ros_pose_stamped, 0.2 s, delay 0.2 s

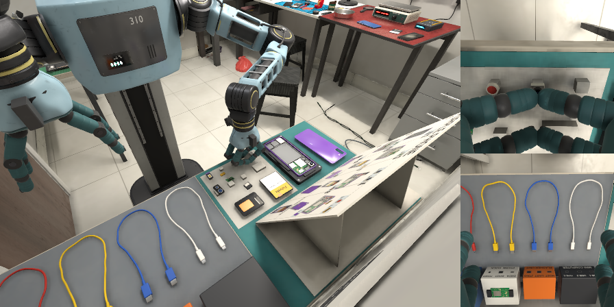R 463 -199 1046, 0 0 -100, 0 100 0, 112, tips 19 -66 131, 19 66 131, -19 66 131, -19 -66 131. L 430 171 771, 10 0 -99, 0 100 0, 0, tips 19 7 109, 19 -7 109, -19 -6 108, -19 6 108. Base. Camera 809 -123 1297, -59 37 -71, 56 83 -3
right_pose: {position: {x: 0.4633, y: -0.1985, z: 1.0462}, orientation: {x: 0.000, y: -1.000, z: 0.000, w: 0.001}}
right_gripper: {position: 0.1117}
right_thumb: {thumb_x: 0.0186, thumb_y: -0.0658, thumb_z: 0.1312}
right_index: {index_x: 0.0186, index_y: 0.0657, index_z: 0.1312}
right_middle: {middle_x: -0.0186, middle_y: 0.0657, middle_z: 0.1312}
right_ring: {ring_x: -0.0186, ring_y: -0.0657, ring_z: 0.1312}
left_pose: {position: {x: 0.4301, y: 0.1709, z: 0.7709}, orientation: {x: 0.001, y: 0.999, z: -0.001, w: 0.051}}
left_gripper: {position: 0.0000}
left_thumb: {thumb_x: 0.0186, thumb_y: 0.0074, thumb_z: 0.1087}
left_index: {index_x: 0.0186, index_y: -0.0072, index_z: 0.1087}
left_middle: {middle_x: -0.0186, middle_y: -0.0058, middle_z: 0.1082}
left_ring: {ring_x: -0.0186, ring_y: 0.0059, ring_z: 0.1081}
base: {forward: 0.0000, left: 0.0000, turn_left: 0.000}

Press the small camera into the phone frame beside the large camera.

right_pose: {position: {x: 0.4633, y: -0.1985, z: 1.0463}, orientation: {x: 0.000, y: -1.000, z: 0.000, w: 0.001}}
left_pose: {position: {x: 0.4303, y: 0.1709, z: 0.7704}, orientation: {x: 0.001, y: 0.999, z: -0.001, w: 0.051}}
left_gripper: {position: 0.0005}
left_thumb: {thumb_x: 0.0186, thumb_y: 0.0025, thumb_z: 0.1055}
left_index: {index_x: 0.0186, index_y: 0.0008, index_z: 0.1040}
left_middle: {middle_x: -0.0186, middle_y: 0.0001, middle_z: 0.1039}
left_ring: {ring_x: -0.0186, ring_y: 0.0005, ring_z: 0.1051}
